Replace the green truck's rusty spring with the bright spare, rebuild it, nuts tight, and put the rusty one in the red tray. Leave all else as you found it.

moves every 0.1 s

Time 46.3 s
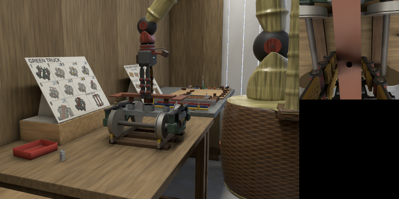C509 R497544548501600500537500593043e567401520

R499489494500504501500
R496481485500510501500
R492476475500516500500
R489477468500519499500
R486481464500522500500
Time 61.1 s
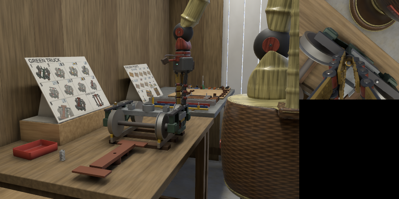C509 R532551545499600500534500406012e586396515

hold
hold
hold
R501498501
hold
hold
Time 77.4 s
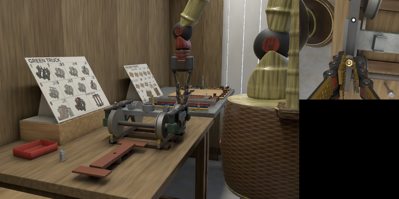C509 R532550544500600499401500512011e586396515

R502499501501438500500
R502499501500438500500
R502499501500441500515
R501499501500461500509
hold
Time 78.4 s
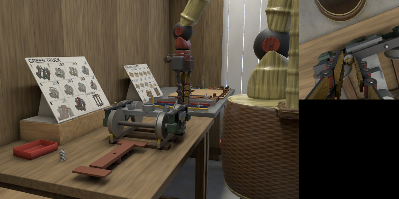C509 R532550545500600500436500423020e586396515

R502498500500504500500
R502498500500524500500
R501498500500546500500
R501499501500559500500
R501499501500562500500
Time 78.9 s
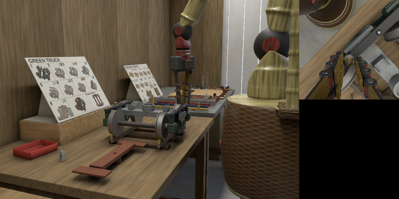C509 R532550545500600500406500466020e586396515

R501499500500563500500
R501499500500563500500
R501499500501562500500
R501499500501562500500
R501498500500562500500
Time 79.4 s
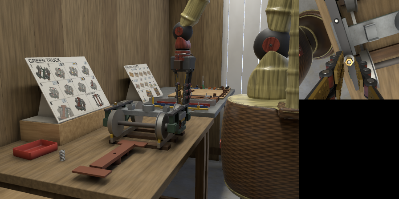C509 R532550545500600500427500568020e586396515

R501498500500562501500
R501498501500562501500
R502499500500563500500
R501499500500563500500
R501499500500562500500
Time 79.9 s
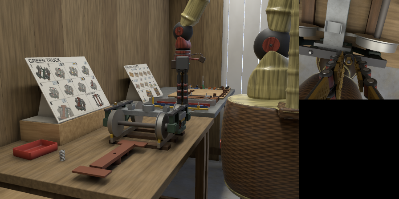C509 R532550545500600500527500596020e587396515

R501499500500562500500
R501498501500562501500
R501498500500563501500
R502498500499563501500
R501499500499562500500
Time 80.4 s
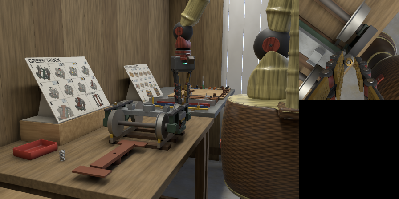C509 R532550544500600500598500521020e587396515

R501499501500562500500
R501499500500562500500
R502499500500562500500
R501498500500562500500
R501498500500559500486
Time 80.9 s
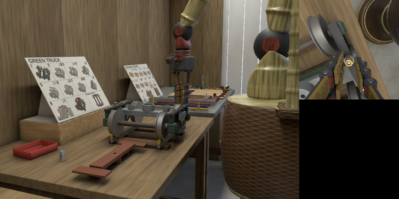C509 R532550545500600500564500423020e586396515

R501499500500539500500
hold
hold
hold
hold
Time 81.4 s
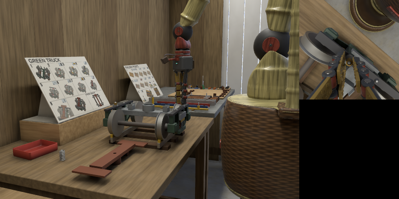C509 R532550545500600500535500406013e586396515

hold
hold
hold
hold
hold
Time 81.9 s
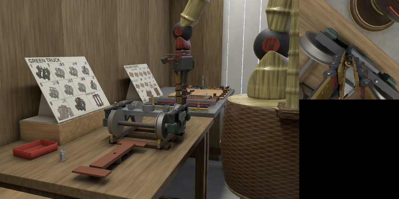C509 R532550545500600500535500406012e586396515

hold
hold
hold
R501498500500477501500
R501498500500453501500
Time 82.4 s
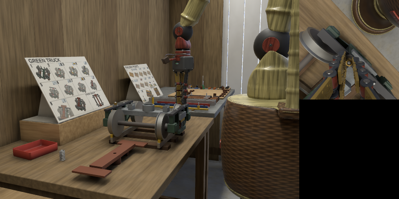C509 R532550545500600500553500415011e586396515

R501498500500440500500
R501498500500439500500
R501498500500439500500
R501498500500439500500
R501498500500439500500
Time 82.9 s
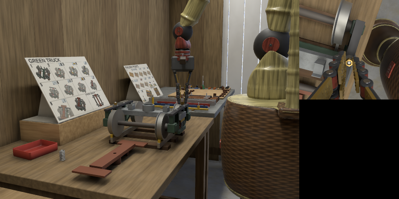C509 R532550545500600500600500505011e586396515

R502498500500439500500
R502498500500439500500
R502498500500440500500
R502498500500440500500
R502498500500439500500
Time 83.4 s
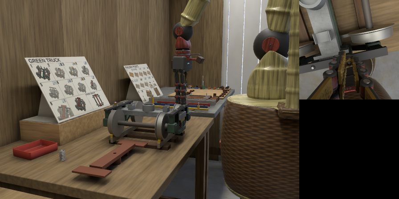C509 R532550545499600500545500589011e587396515

R502498500500439499500
R502498500500439499500
R502498500500439500500
R502498500500439500500
R502498501500439500500
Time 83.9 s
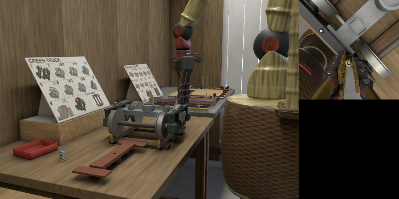C509 R532550544499600500443500582011e587396515

R502498501500439500500
R502498501501439500500
R502498501501439500500
R502498501501439500500
R502498501500439500500
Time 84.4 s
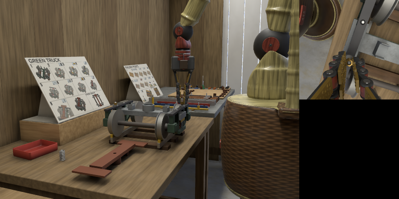C509 R532550544500600500400500490011e587396515

R502498501500439500500
R501497501501443500500
R501495501501463500500
R501493501500485500500
hold
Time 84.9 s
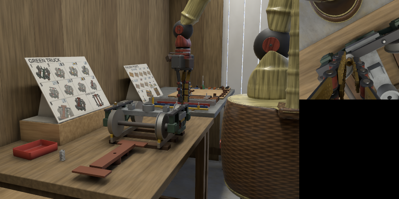C509 R532548545500600500427500432011e588395514

R501497501500500500500
hold
hold
R502492502500503500500
R503485505500508500500
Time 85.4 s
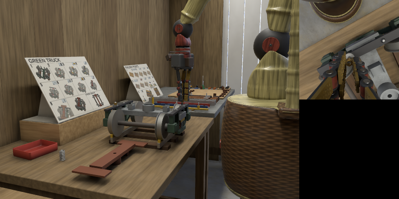C509 R532546545500600500425500434011e588395514

R507483511500520500500
R510488517500532500500
R512493522500542500500
R512496525500546500500
R513499526500548499500
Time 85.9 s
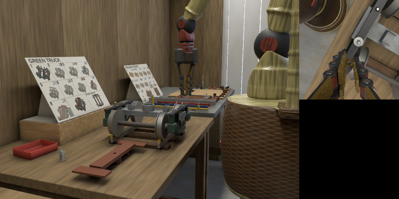C509 R537542555499600499400499491011e593393514

R513502525501549499500
R514505525501549499500
R513507525501549500500
R513509525501548500500
R513512525501548499500
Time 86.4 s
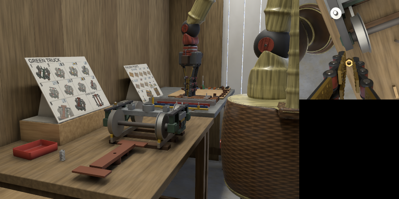C509 R543546567499600499428500570011e591395520

R513516524501547499500
R512519524501547500500
R513524523501545500500
R512529522501544500500
R511536520501540499500
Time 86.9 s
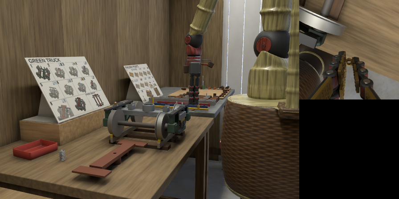C509 R549558580500600499500501600011e585400533

R510543518500536499500
R508550514501528500500
R505553509501520500500
R504546503501511500500
R502535500
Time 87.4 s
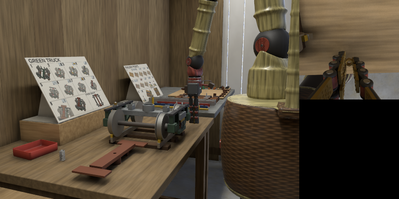C509 R552583585501600499538501593011e575415552

R501522498
R500513498
R500505499
R500501499
hold
hold
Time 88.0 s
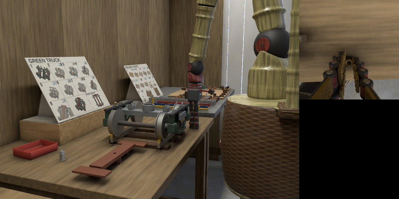C509 R552588585500600500537500593011e573420556

R500500499500500500514
R500500499500500500512
hold
hold
hold
R501498498
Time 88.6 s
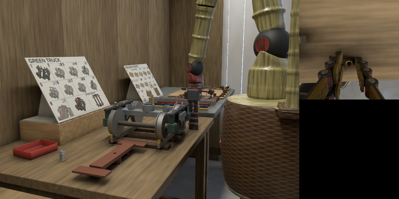C509 R552588585501600500537500593024e572421556

hold
hold
hold
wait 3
R500498498
hold
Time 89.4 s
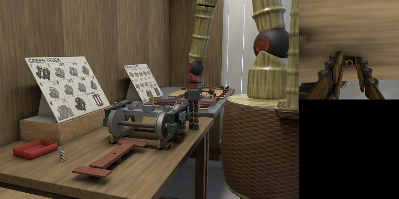C509 R552588585500600500537500593024e572420556

hold
R500499499
hold
R500496499
R501483498
R500466498
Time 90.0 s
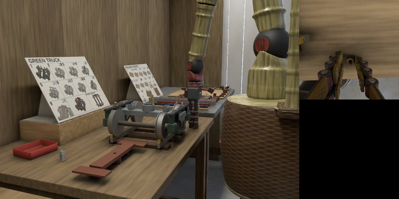C509 R552585585500600500537500593024e573419555

R497447498501502501500
R493436496500505500500
R487432494500509500500
R480435492499513500500
R472441489499519500500
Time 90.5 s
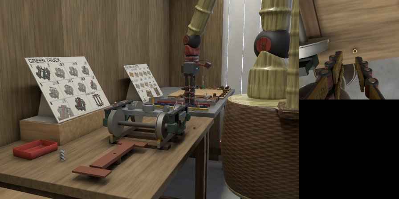C509 R546554582499600501550500587024e584401535

R465448487499524499500
R458457484499528499500
R454466483499530500500
R451476481499532501500
R450483481499534501500
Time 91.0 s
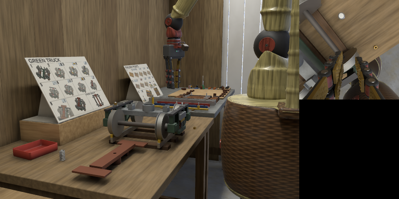C509 R523536574500600500586499551024e583396525

R448489481500535501500
R448495480500535500500
R448500479499535501500
R448502480499535501500
R449505481500535501500
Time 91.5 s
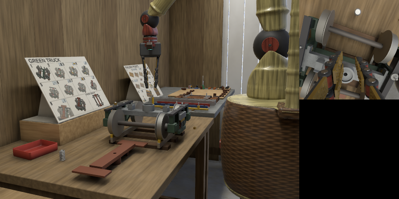C509 R497535564501600500600499493024e570399525

R448508481500535501500
R449511480500534502500
R449512480500534502500
R450513481500534501500
R452514482500533501500
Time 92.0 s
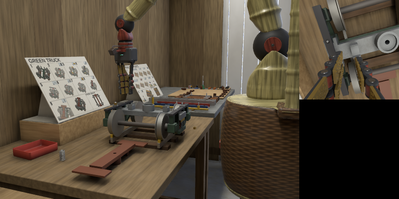C509 R471541555502600500579499438024e552408525

R461513485500527501500
R471509489500520502500
R485504495500511502500
hold
R501499500
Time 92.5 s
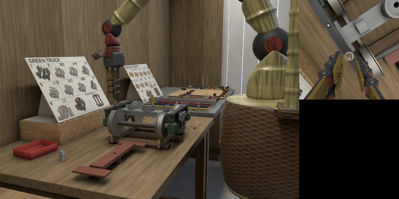C509 R461545551501600500562500421024e542414525

hold
hold
hold
hold
R502498502
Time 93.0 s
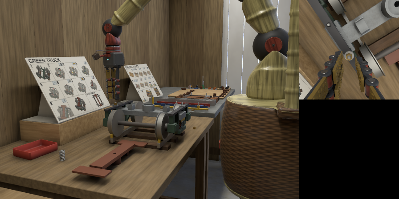C509 R460545551500600500562500422024e542414525

hold
R502498502
hold
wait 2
R502505500
R502511500
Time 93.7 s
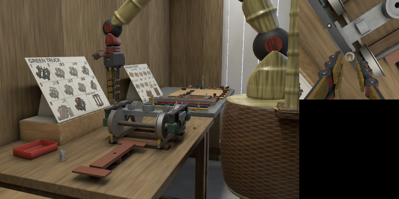C509 R460546551500600500562500421024e542415525

R502514499
R501511500500500501500
R502506500
hold
hold
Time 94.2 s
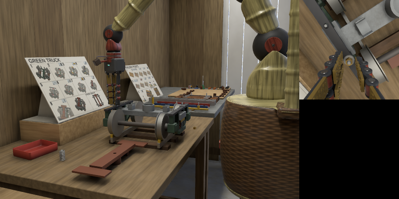C509 R461551551500600500562500421024e540416525

R501499501500500500483
R501499501
hold
hold
hold
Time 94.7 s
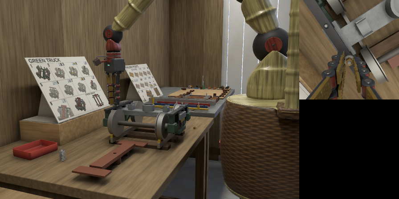C509 R461551551500600500562500421013e540417525

hold
hold
hold
hold
hold
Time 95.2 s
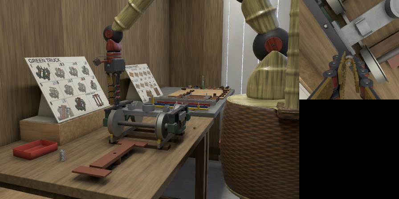C509 R461551551500600500562500422011e540417526

hold
hold
R501498500500476500500
R501498501500452500500
R501498501500440501500
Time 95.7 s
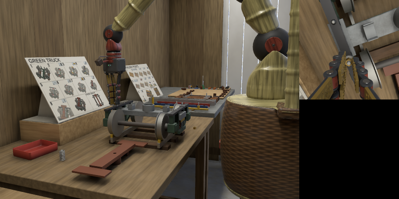C509 R461551551500600500583500444011e540417526

R501498501500440501500
R500498500500439500500
R500498500500439500500
R500498500500439500500
R500498500500439500500
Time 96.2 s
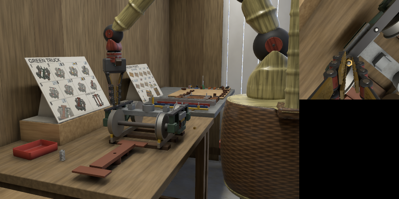C509 R461551551500600500589500545010e540417526

R500498500500439500500
R501498500500439500500
R501498500500440500500
R501498500500440500500
R501498500500439500500
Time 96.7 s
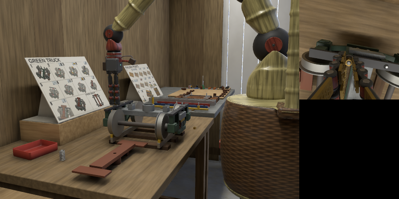C509 R461551551500600500504500600010e540417526

R501498500500439500500
R501498499500439500500
R501498499500439500500
R501498500500439500500
R501498500500439500500
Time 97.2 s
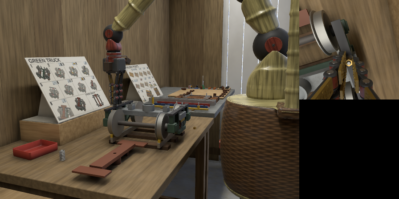C509 R461551551500600500415500552010e540417526

R501498500500440500500
R502498500500440500500
R502498500500439500500
R502498500500439500500
R502498500500439500500
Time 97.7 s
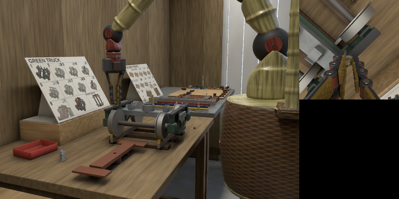C509 R461551551500600500413500451010e540417525

R502498500499443500514
R501498500499463500510
R501498501500485500500
hold
hold
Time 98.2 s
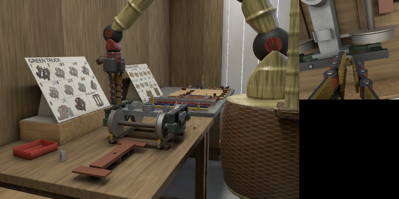C509 R461551551500600500451500413010e540417525

hold
hold
hold
R502498500
hold
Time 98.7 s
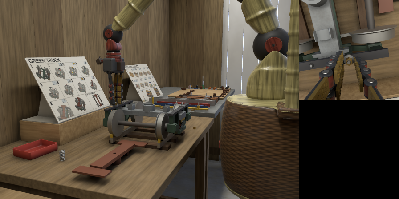C509 R461551551500600500451500413021e540417525

R502498500500504500500
R502499500500524500500
R501499501500546500500
R501498501500559501500
R501498501500562501500
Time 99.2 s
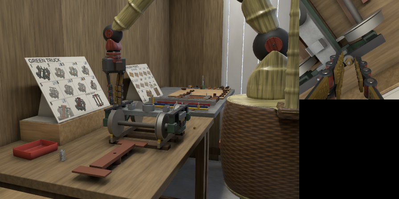C509 R461551551500600500414500449021e540417525

R502498500500563500500
R502498500499563500500
R501498500500562500500
R501499501500562500500
R501499501500562500500
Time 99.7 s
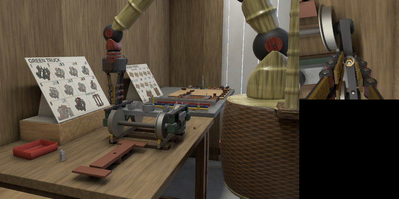C509 R461551551500600500415500553021e541417525

R501498501500563500500
R502498500500563500500
R502498500500562500500
R502498500500562500500
R501498501500562500500
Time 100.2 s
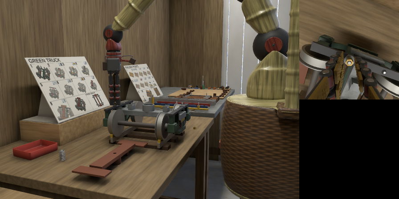C509 R461551551500600500508500600021e541417525

R501498501500562501500
R501499501500562501500
R502498500499563500500
R502498500499563500500
R501498501500562500500
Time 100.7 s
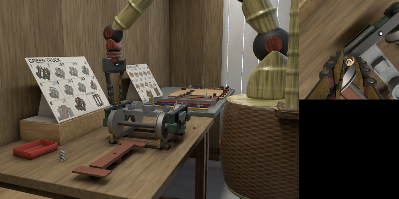C509 R461551551500600499592500538021e541417526

R501499501500562500500
R501498500500562500500
R501498500500563500500
R501498500500562500500
R502499501500558500486
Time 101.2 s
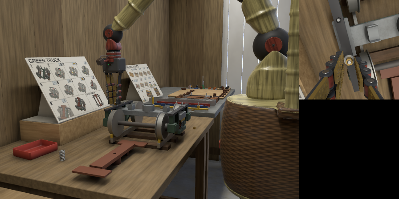C509 R461551551500600500577500436021e540417525

R502499501500538500500
R502498501500516501500
R501498500
hold
R501498500500500500500
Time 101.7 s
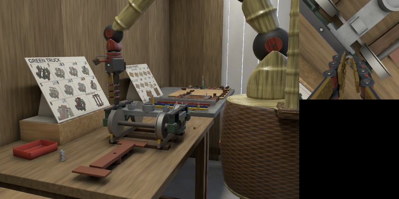C509 R461551551500600500551500414012e541417526

hold
hold
hold
hold
hold
hold
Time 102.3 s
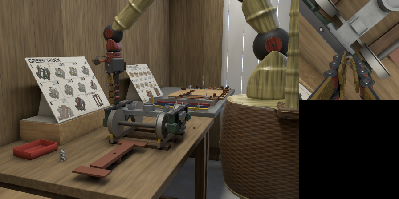C509 R461551551500600500551500414011e541417525

R501498501500476500500
R501498501500451500500
R501498501500438500500
R501498500500438500500
R500498500500438500500
